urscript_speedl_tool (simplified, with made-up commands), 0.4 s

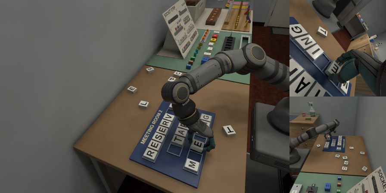R 149 514 340, -10 99 -5, 90 7 -43, 34, tips 13 15 104, 18 62 105, 3 62 105. Base. Camera 556, -4 65 76, 100 6 0

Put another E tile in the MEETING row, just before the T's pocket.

speedl(in_tool([0.005, 0.002, 0.012, 0.00, 0.00, 0.00]), a=5)
rq_move(194)
set_thumb([0.000, 0.000, 0.000])
set_index([0.000, 0.000, 0.000])
set_middle([0.000, 0.000, 0.000])
set_base([0.000, 0.000, 0.000])
